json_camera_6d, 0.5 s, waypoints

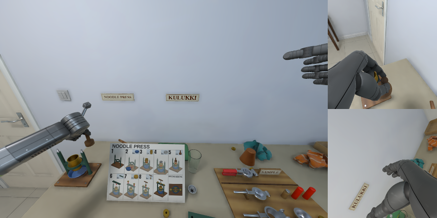R 305 -108 240, -43 -16 89, 90 -3 44, 96, tips 15 -12 123, 21 106 124, 4 106 125, -13 107 122, -28 104 102. L -435 138 611, 6 50 86, 100 4 -9, 5, tips 15 -32 124, 16 -60 125, 7 -45 62, -10 -43 56, -22 -42 50. Base. Camera 693, 0 -91 -40
{"right": {"position": [0.305, -0.108, 0.240], "rotation": [0.045, -0.987, -0.154, 0.900, -0.027, 0.435], "gripper": 0.096, "thumb": [0.015, -0.012, 0.123], "index": [0.021, 0.106, 0.124], "middle": [0.004, 0.106, 0.125], "ring": [-0.013, 0.107, 0.122], "little": [-0.028, 0.104, 0.102]}, "left": {"position": [-0.435, 0.138, 0.611], "rotation": [0.081, -0.862, 0.500, 0.995, 0.042, -0.090], "gripper": 0.005, "thumb": [0.015, -0.032, 0.124], "index": [0.016, -0.060, 0.125], "middle": [0.007, -0.045, 0.062], "ring": [-0.010, -0.043, 0.056], "little": [-0.022, -0.042, 0.050]}, "base": [0.000, 0.000, 0.000]}

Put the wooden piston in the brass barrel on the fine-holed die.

{"right": {"position": [0.305, -0.108, 0.240], "rotation": [0.045, -0.987, -0.154, 0.900, -0.026, 0.435], "gripper": 0.096, "thumb": [0.015, -0.012, 0.123], "index": [0.021, 0.106, 0.124], "middle": [0.004, 0.106, 0.125], "ring": [-0.013, 0.107, 0.122], "little": [-0.028, 0.104, 0.102]}, "left": {"position": [-0.530, 0.147, 0.600], "rotation": [0.045, -0.863, 0.503, 0.998, 0.023, -0.050], "gripper": 0.000, "thumb": [0.016, -0.042, 0.121], "index": [0.018, -0.050, 0.122], "middle": [0.007, -0.045, 0.062], "ring": [-0.010, -0.043, 0.056], "little": [-0.022, -0.042, 0.050]}, "base": [0.000, 0.000, 0.000]}
